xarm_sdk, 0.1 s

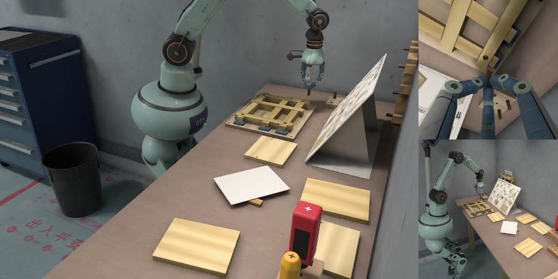R 454 197 113, 0 1 -100, -1 100 1, 5, tips 0 -9 146, 9 6 146, -10 6 146. Base. Camera 774 -1178 620, -44 76 -48, 87 49 -2
arm.set_servo_cartesian([454.2, 196.6, 113.2, 179.7, 0.2, -179.7])
arm.set_gripper_position(32)
arm.move_thumb(0.0, -9.4, 146.1)
arm.move_index(9.1, 5.7, 145.9)
arm.move_middle(-10.2, 6.1, 146.4)
base.move(0.0, 0.0, 0.0)

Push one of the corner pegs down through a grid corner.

arm.set_servo_cartesian([439.4, 183.4, 104.0, 179.9, -0.1, -179.7])
arm.set_gripper_position(0)
arm.move_thumb(0.0, 4.0, 139.2)
arm.move_index(-7.2, -3.8, 135.5)
arm.move_middle(7.2, -5.4, 134.9)
base.move(0.0, -0.2, 0.0)
